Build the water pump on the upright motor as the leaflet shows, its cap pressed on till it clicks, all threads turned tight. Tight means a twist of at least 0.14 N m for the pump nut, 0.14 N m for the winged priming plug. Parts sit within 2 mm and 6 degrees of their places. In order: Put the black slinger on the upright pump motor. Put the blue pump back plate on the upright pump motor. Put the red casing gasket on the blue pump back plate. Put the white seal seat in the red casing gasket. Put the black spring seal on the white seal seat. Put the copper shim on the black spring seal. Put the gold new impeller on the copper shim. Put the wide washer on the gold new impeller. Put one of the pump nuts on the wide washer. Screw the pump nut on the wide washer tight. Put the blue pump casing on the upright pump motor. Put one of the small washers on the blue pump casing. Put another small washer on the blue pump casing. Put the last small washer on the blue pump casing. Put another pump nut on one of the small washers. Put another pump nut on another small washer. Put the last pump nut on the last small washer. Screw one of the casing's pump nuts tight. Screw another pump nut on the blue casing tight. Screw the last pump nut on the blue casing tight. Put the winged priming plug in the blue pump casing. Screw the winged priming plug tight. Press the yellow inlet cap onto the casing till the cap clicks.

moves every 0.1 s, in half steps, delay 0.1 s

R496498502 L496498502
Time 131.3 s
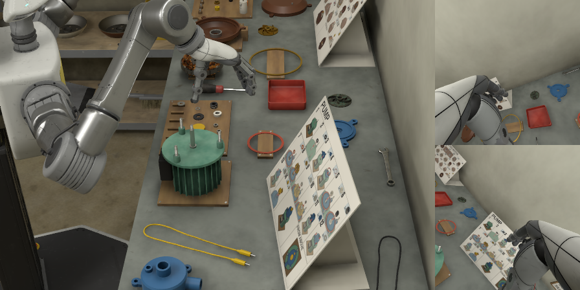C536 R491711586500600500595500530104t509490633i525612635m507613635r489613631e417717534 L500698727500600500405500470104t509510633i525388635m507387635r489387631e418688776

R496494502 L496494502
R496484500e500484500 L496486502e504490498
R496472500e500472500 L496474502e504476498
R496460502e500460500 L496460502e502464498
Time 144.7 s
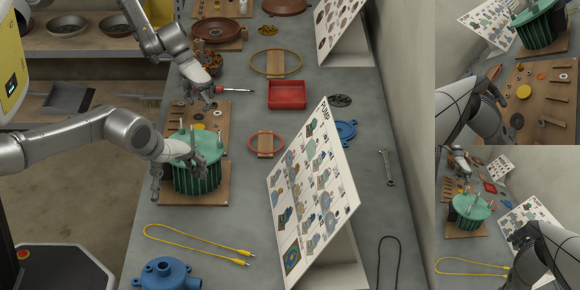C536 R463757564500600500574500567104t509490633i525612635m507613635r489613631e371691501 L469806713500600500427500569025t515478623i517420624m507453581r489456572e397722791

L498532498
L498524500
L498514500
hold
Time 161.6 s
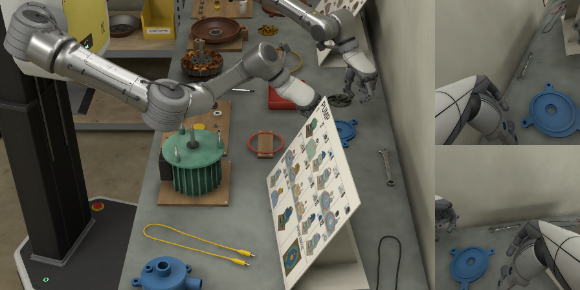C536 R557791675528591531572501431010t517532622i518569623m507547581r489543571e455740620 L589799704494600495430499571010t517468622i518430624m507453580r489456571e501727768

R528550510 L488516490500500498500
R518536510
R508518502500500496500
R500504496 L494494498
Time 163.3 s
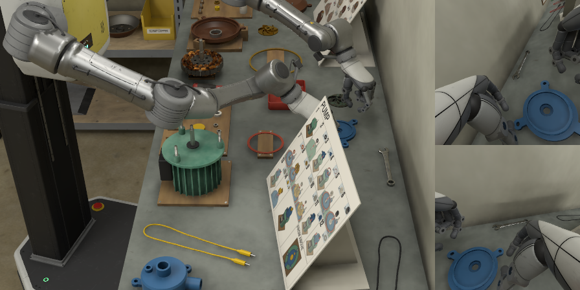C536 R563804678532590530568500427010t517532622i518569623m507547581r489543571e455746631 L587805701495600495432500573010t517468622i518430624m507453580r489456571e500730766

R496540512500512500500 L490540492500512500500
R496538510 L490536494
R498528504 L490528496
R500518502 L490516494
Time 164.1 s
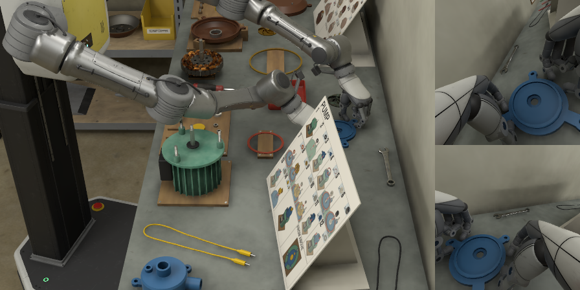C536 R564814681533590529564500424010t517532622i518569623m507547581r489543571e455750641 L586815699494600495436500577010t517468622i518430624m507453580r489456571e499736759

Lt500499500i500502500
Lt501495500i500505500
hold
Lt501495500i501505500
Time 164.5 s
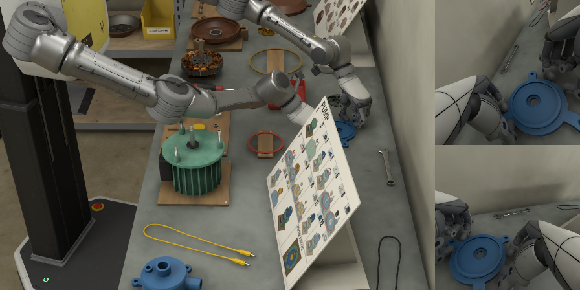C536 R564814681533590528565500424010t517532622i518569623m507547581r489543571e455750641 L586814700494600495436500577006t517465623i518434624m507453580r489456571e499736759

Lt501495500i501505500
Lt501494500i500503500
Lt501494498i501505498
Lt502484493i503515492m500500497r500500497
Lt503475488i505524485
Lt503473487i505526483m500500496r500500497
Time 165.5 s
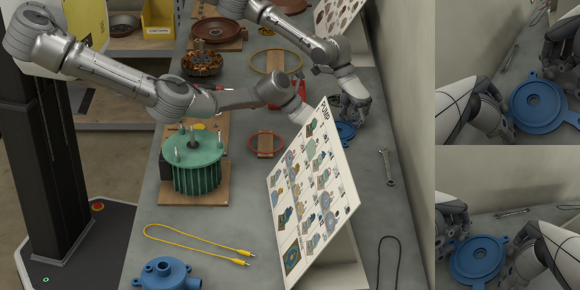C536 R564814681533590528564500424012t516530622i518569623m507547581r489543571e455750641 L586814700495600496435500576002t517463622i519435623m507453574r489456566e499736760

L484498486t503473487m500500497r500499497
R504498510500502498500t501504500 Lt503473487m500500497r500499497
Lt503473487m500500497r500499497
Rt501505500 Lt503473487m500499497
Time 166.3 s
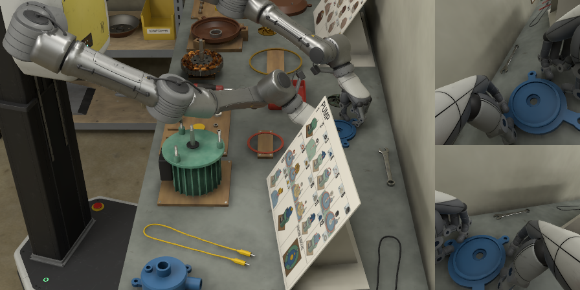C536 R564813681533590528564500423013t516530623i518569623m507547581r489543571e455749641 L586813700495600496435500576003t517463623i518435624m507451568r489454560e499735762

R502468512t501508499 L484474484t503473486e504484500
R502468512 L482474484t503473487
R502472510t501508499 L484476484t503473487
R504480510t501508499 L484484484t503473487
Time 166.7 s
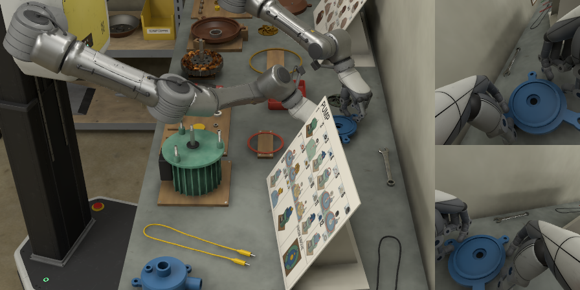C536 R564808681533590528564500423011t516531623i518569623m507547581r489543571e455748639 L586809700495600496435500576003t517463623i518435624m507451568r489454560e500732765

Lt503473486
Rt501508498 Lt503473486
Lt503473487
R504486510 L482492484t503473487
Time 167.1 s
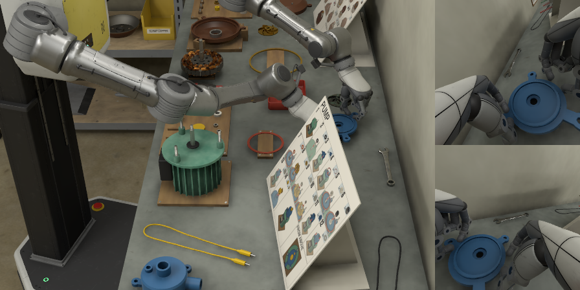C536 R564808681533590528564500423010t517532623i518569623m507547581r489543571e456748639 L586808700495600496435500576003t517462623i518435624m507451568r489454560e500732765

R502472508e510482510 L480478482t503473487
R498454506500500500500 L478462480t503472486i506527483
R496436506 L474442478498502500500t503472486
R494422504500502500500 L472428478496502500500t503472485
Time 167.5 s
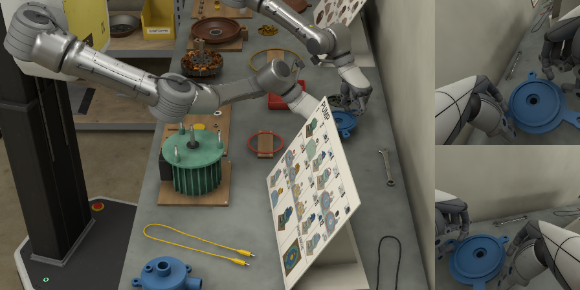C536 R563802680533590527565500424010t517532623i518569623m507547581r489543571e457744634 L585802699495600496435500576003t518462623i518435624m507451568r489454560e500728769

R492416504498502500500 L472420478t503472486
R490416502t501507498e514458486 L468422477496502502500t503472486
R482420498 L462426473t503472485
R476426494500500500500 L453432469496502502500t503472485
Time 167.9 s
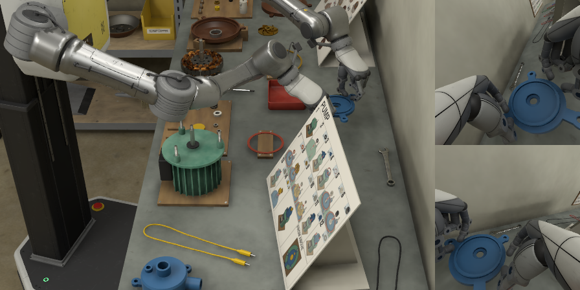C536 R559784678533591526564498423009t517533622i518570623m507547581r489543571e458738626 L580785697495600494435501576003t518462623i518435624m507451568r489454560e501720776

R474444490500494500500 L449448469496498502500t503472485
R478460488500490500500 L450462473498492502500t503472486e496480520
R484472488500484500500 L450474475498484500500t503472486e498482518
R486478486502480500500 L450478477498480500500t503472485e498494514
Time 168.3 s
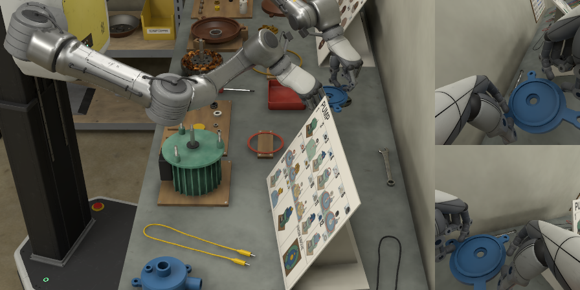C536 R554778674531591527570498428009t517533622i518570624m507547581r489543571e456735616 L574779695495600493429501571003t517462623i518435624m507451568r489454560e500715783

R478478482502478500500 L442480473498480500500t503472485e496500514
R468476479502478500500t501505499 L433478467498480500500t503472485e496506510
R462472477502478500500 L427474463498480500500t503472485
R462470477502476500500 L425472463498480500500t503472485
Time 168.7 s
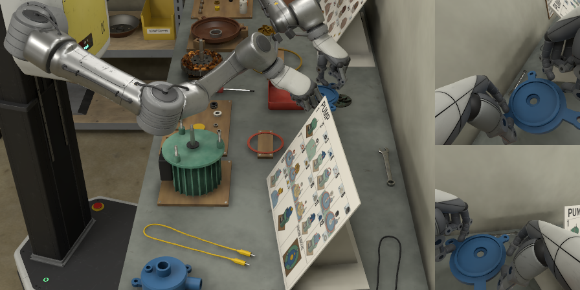C536 R546774667525591532582498442009t517533622i518570624m507547581r489543571e450733603 L562775691496600492418502557003t517462623i518435624m507451568r489454560e499716787

R460472477502476500500t501504500i500499500e473482444 L423474463498478500500t503472485
R460472477502476500500e471478444 L425474461498478500500t503472485
R460472479502476500500e471476448 L425474461500478500500t503472485
R460472479502474500500 L425472461500478500500t503472485i506527483
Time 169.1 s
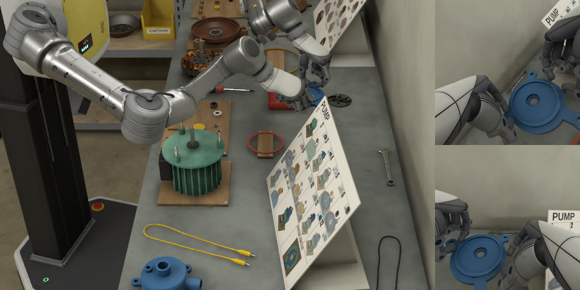C536 R537770660519591536590498457010t517533622i518570624m507547581r489543571e443729590 L549771687498600491409502541003t517462623i518435624m507451568r489454560e499717788

R460472481502474500500i500498500 L425472461498478500500t503472485
R460472481502476500500 L427472461498478500500t503472485
R460472483502476500500t501503499 L425472461500478502500t503472485
R458472483502476500500 L427470459500478500500t503472485e513494452
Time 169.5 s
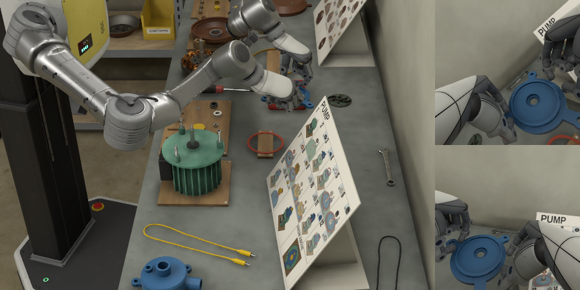C536 R528765654512592538596498473010t517533622i518570624m507547581r489543571e435724579 L536767682499600491403501525003t517462623i518435624m507451568r489454560e500719783

R458472483502474500500i501497499 L427470459500478500500t503472485
R458474485504474500500 L427472459500478500500t503472485
R458476481502476500500t500499500 L431474465500478500500t504471485
R458478473500476500500t499497501i499501500 L438474473500476500500t504472485
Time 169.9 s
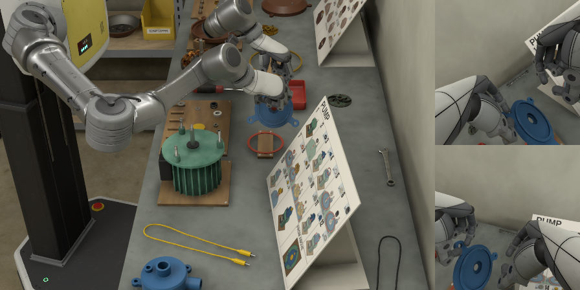C536 R521761650507591541599498488006t517536622i519568624m507547581r489543571e426718571 L523763675501599490401502511000t519454619i520444620m507451568r489454560e502718773

R458476475500476500500 L436474475502476500500t502479490i504519489
R458476473500476502500e464452471 L434476473502476500500t502479490e509476432
R460476473500476502500t500499500 L434478471502476500500t499503503i499497504m500502513r500503511e509452428
R460476473500476500500 L438478473502478500500t500500502i500500503e507434432
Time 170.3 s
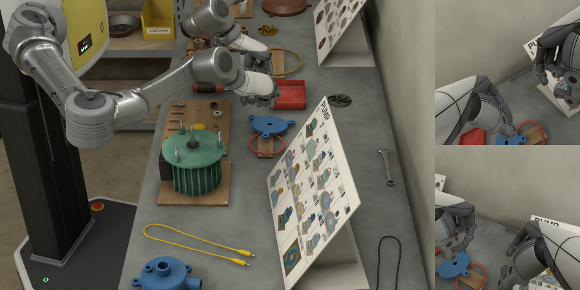C536 R511756643498591541600498508010t517533622i518569624m507547581r489543571e418710564 L509758668503599490400502491000t519456622i520443622m507453574r489456566e504714759

R464478479500478500500 L446480477500480502500t500501501i500499502e503436436
R478486488 L466484487500488502500t501489496i502510495m500499501r500500501e499462458
R492494498 L486492498t502485493i503514492m500500496r500500497e500484482
R500498504500498500500 Lt501491496i501508496e500498498
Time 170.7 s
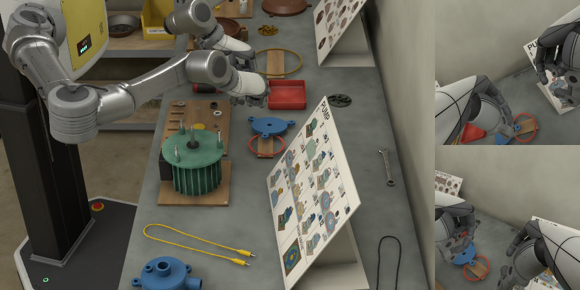C536 R507754641495591541599498515010t517532622i518569624m507547581r489543571e413705561 L503756666503599491401502484000t519455622i520444623m507453577r489457568e504705751

Lt500499499i500501499m500500497r500500497
L498496502500500500500i501500500m500500497r500500497
L496498500m500500497r500500497
Lt500498499m500500497r500499498
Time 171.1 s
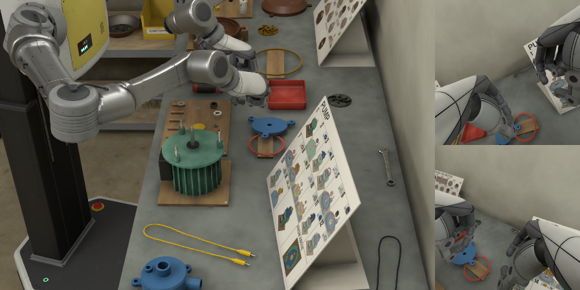C536 R507754641495591541599498516010t517532622i518569624m507547581r489543571e413705561 L503756665503600491401502484000t519456622i520443623m507453574r489457565e504706750

hold
Lm500499500r500499500
Lt500500501i499499501m500500501
Lt498509507i498487509m499502512r500500501
Lt495524514i500467514m498492538r500500502
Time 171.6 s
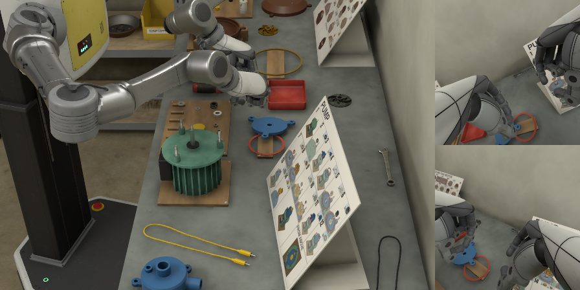C536 R507754641495591541599498516010t517532622i518569624m507547581r489543571e413705561 L503756665503600491401502484000t518458624i519440626m507454576r489456565e504706750

Lt492546511i504457511m498462556r500501505
Lt493542504i505463502m498438547r500501506
Lt496529497i505478497m501449523
Lt498513497i503490497m502473504
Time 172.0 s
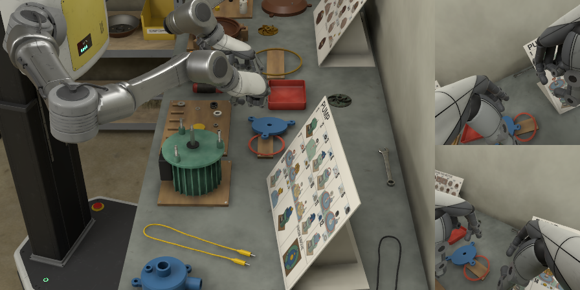C536 R507754641495591541599498516010t517532622i518569624m507547581r489543571e413705561 L503756665503600491401502484091t509505635i524395637m505400636r489457571e504706750

Lm502487500
hold
hold
L506510514500504500500e502488516
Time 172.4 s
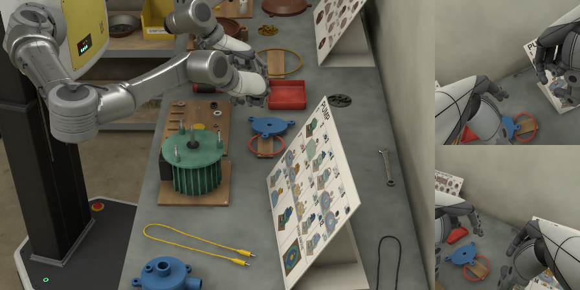C536 R507754641495591541599498516010t517532622i518569624m507547581r489543571e413705561 L503756665503600491401502484104t509510633i525392636m507387636r489457571e504706750

L514524530498508500500e505484540
Re506502502 L527544552498516500500e501500574
L537560567496522500500e498520598
L543572577496524500500e490546614
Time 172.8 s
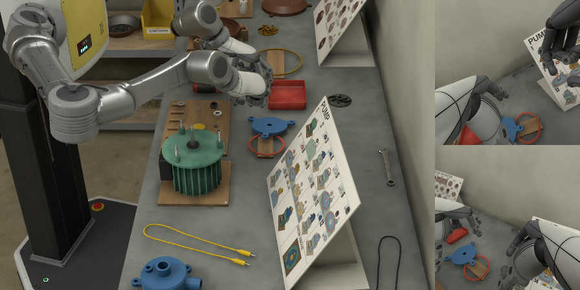C536 R507754641495591541599498516010t517532622i518569624m507547581r489543571e413705561 L508765674502599490400502495104t509510633i525392636m507387636r489457571e504705764

L545572579496524500500e480558618
L545576579496524500500e472550618
L545572577494526498500e468528609
L539570567494524498500e467526593
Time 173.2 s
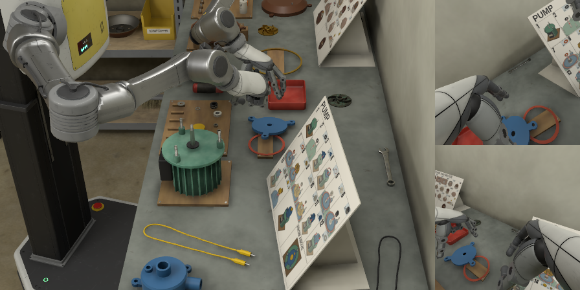C536 R507754641495591541599498516010t517532622i518569624m507547581r489543571e413705561 L518780690500599487401502513104t509510633i525392636m507387636r489457571e499714788

L533564555496522500500e471526568
L523564538498514500500e479532540
L514566520e486540518
L506560506e494540498
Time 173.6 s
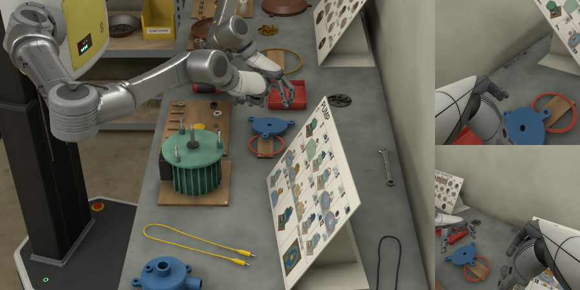C536 R507754641495591541599498516010t517532622i518569624m507547581r489543571e413705561 L523794698498599486403502523104t509510633i525392636m507387636r489457571e494720798

L500546498
L498524498
L498506500
hold
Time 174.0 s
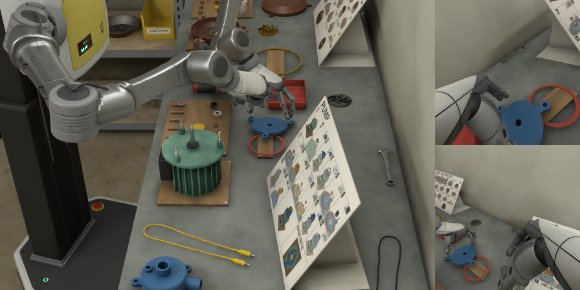C536 R507754641495591541599498516010t517532622i518569624m507547581r489543571e413705561 L523801698499599485403502523104t509510633i525392636m507387636r489457571e494725797

hold
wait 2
L500500500
L502500500
hold
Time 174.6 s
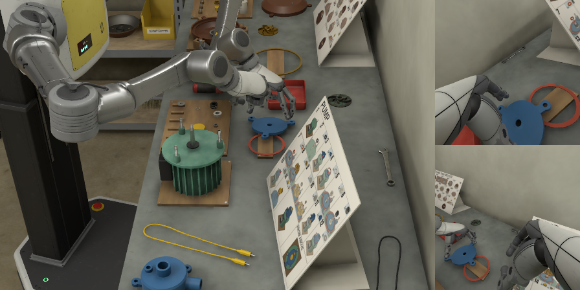C536 R507754641495591541599498516010t517532622i518569624m507547581r489543571e413705561 L524801698499599485403502523104t509510633i525392636m507387636r489457571e494725797

hold
hold
L496514496
L494532490
L494536490
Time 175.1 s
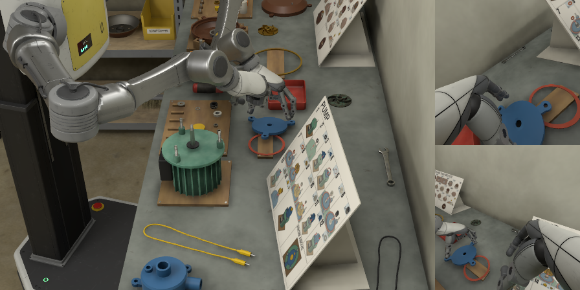C536 R507754641495591541599498516010t517532622i518569624m507547581r489543571e413705561 L524803697498599485403502523104t509510633i525392636m507387636r489457571e494728795

L496528492
L496524496
L496520498
L496512498
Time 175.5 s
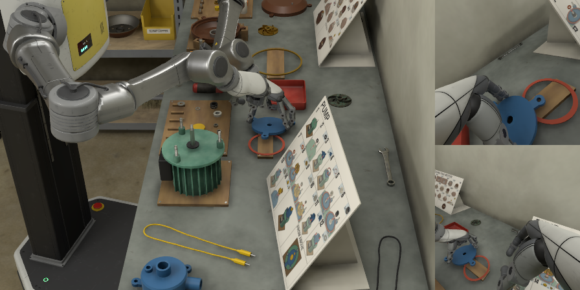C536 R507754641495591541599498516010t517532622i518569624m507547581r489543571e413705561 L523809696499599485403502523104t509510633i525390636m507387636r489457571e493732794

Li500497499
hold
L498500502t500497501m500502500
Li501500500m500505500
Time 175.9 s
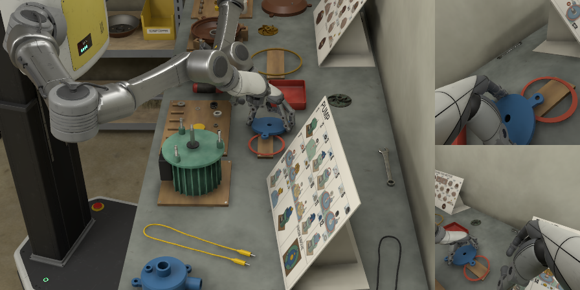C536 R507754641495591541599498516010t517532622i518569624m507547581r489543571e413705561 L523810695499599485403502523104t509510633i525387635m507388635r489457571e493733793

hold
Lt500494501i500503501m500502500
Lt500481504i499509503m500508501r500500498
Lt501469504i499515504m500514501r500500497
Lt501465504i499517504m500517501r500500497
Lt500466503r500500497
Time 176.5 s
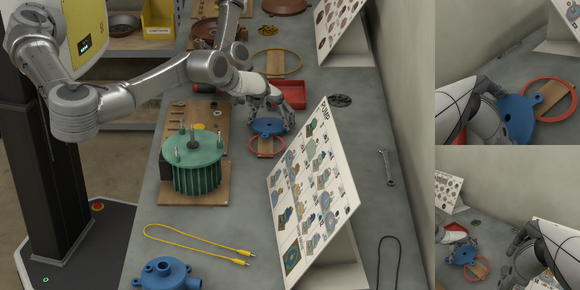C536 R507754641495591541599498516010t517532622i518569624m507547581r489543571e413705561 L523810695499599485403502523102t509508634i526389635m507390636r489457568e493733793

Lt500466503m499517500r500500497
Lt500466503r500500497
Lt500466503r500500497
Lt500466503r500499497
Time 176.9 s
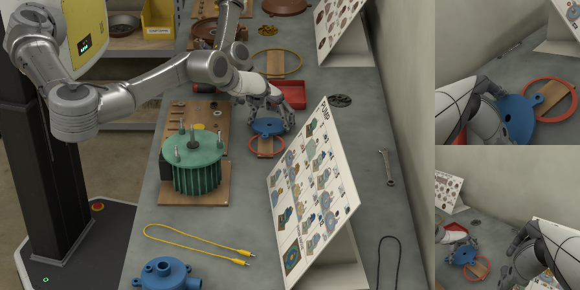C536 R507754641495591541599498516010t517532622i518569624m507547581r489543571e413705561 L523810695499599485403502523102t509508634i526389635m507390636r489457565e493733793

Lt500466503r500499497
Lt500466503
Lt500466503r500499498
L498498500t500466503
L498496500t500466503r500499499
L498494500t500466503r500498499e504492496
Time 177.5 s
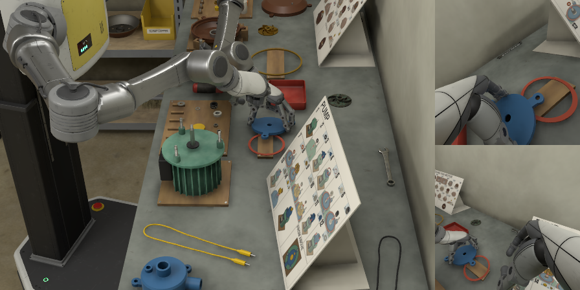C536 R507754641495591541599498516010t517532622i518569624m507547581r489543571e413705561 L523810695499599485403502523102t509508634i526389635m507390636r489455561e493732794

Lt500466503
L498492500t500466503m500517500
L498486500t500466503
L500482500t500466503
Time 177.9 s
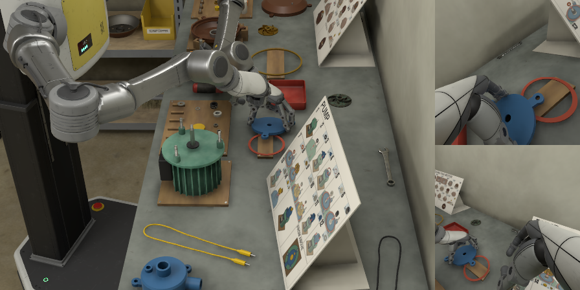C536 R507754641495591541599498516010t517532622i518569624m507547581r489543571e413705561 L523810695498599485403502523101t509508634i526390636m507390636r489453560e493731793

L500480500t500466503
L498480502t500466503
L498480502t500466503
L498476502t500466503
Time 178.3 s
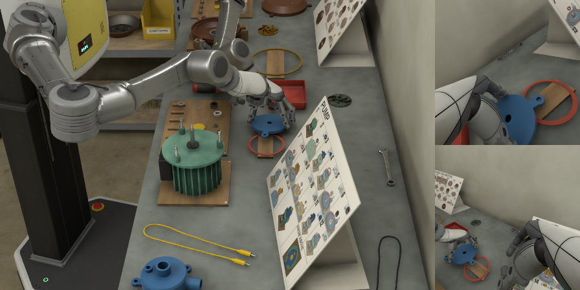C536 R507754641495591541599498516010t517532622i518569624m507547581r489543571e413705561 L523807695498599485403502523101t509507634i526390636m507390636r489453560e494730794

L498482500t500466503
Lt500466503
Lt500466503
Lt500466503
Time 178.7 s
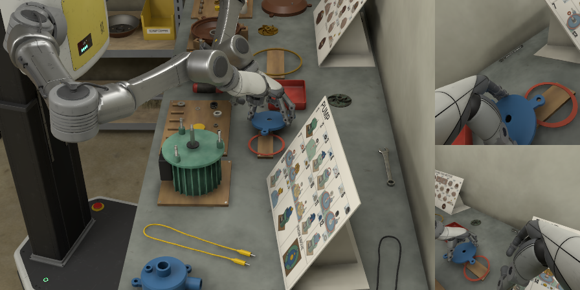C536 R507754641495591541599498516010t517532622i518569624m507547581r489543571e413705561 L523805695499599485403502523101t509507634i526390636m507390636r489453560e494729794

Rt500499500i500501500 Lt500466503
Rt499495500i499505500 L498492500t500466503
R498498502502502502500t499492500i499508500 L498488500t500466503
R500498504506504506500t498489500i499510500 L496492502498500500500t499483497i500509500m500508500
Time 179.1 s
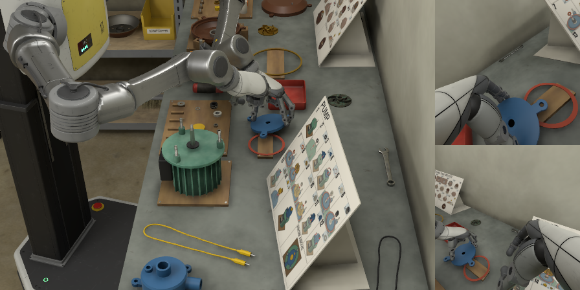C536 R507754641495591542599498516016t516528622i517574624m507547581r489543571e414705561 L523804695499599485403502523056t514477637i525404639m507406636r489453560e494728794

R502498504508506510500t498489501i499511501 L498490502496500502500t499487495i500512498m500509499
R502496504508506510500t498489505i499511505 L500488504494498502500t503485498i501484497m500502500r500504511
R500496504504502506500t498489508i500510508 Lt501496499i501482497m500503500
Rt497487509i500507509 L498496502i501488497m500504500r500502509
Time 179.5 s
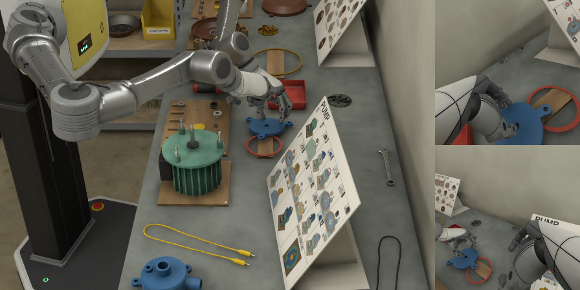C536 R508754642491588547599504512038t513514627i516588629m507547581r489543571e415704562 L523802695498598482403502522042t516462635i526397637m507411635r489457569e493728796

Rt497487506i500509506 Lt500500499i500499498
Rt498490503i500511503 Lt500498500i500502499m500505500
Rt499492501i500512501 Lt500498500i500505500m500505500
Rt499493500i500510500 Li500506500m500505500
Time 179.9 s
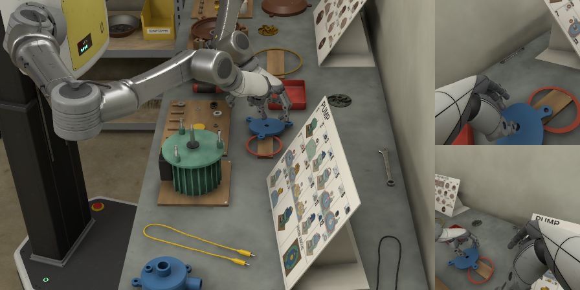C536 R508754642491588547599504513056t511501634i516600635m507547581r489543571e415704562 L523802695498598482403502522039t516463634i526397635m507417635r489456571e493728796

Rt498490499i500510499 Lt500499500i500506500m500505500
Li500505500m500505500
Lt500498500i500506500m500505500
Li500506500m500505500
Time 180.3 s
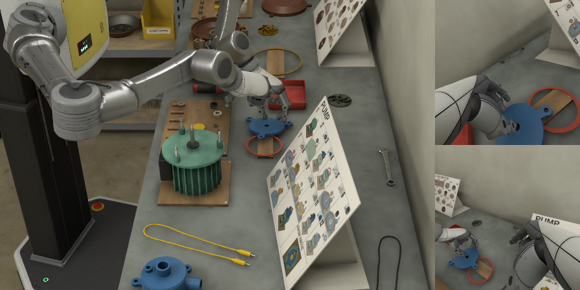C536 R508754642491588546599504513073t509491633i516612634m507547581r489543571e415704562 L523802695498598482403502522031t517462634i526405635m507424635r489456571e493728796

Lt500498500i500506500m500505500
Lt500498500i500506500m500505500
Lt500498500i500505500m500505500
Lt500498500i500505500m500505500
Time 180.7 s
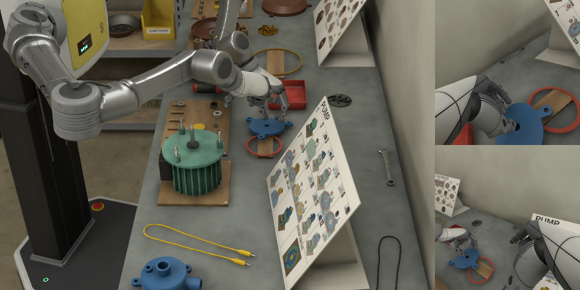C536 R508754642491588546599504513073t509490633i516612634m507547581r489543571e415704562 L523802695498598482403502522021t517459634i526414635m507431635r489456571e493728796

Lt500497500i500505500m500505500
Li500505500m500505500
Lt500497500i500505500m500505500
Lt500497500i500505500m500505500
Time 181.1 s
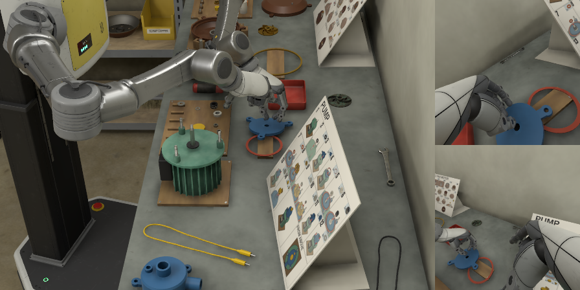C536 R508754642491588546599504513073t509490633i516612634m507547581r489543571e415704562 L523802695498598482403502522011t517456634i526420635m507437635r489456571e493728796

Li500505500m500505500
Li500505500m500505500
Li500505500m500505500
Li500504500
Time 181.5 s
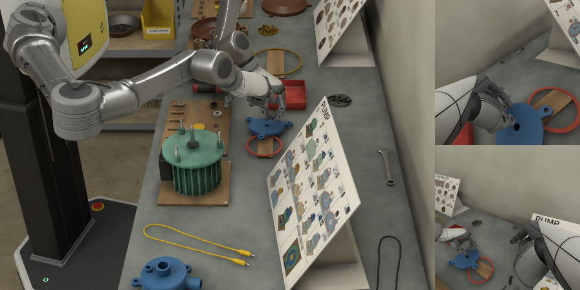C536 R508754642491588546599504513073t509490633i516612634m507547581r489543571e415704562 L523802695498598482403502522004t518454634i526425635m507442636r489456571e493728796

L498492500t498510500i500509500m500492500
L498482502t498513500i500504500m500487500
L498466502t498515500i500499500m500485500
L498448500t498513500i500492500m500488500
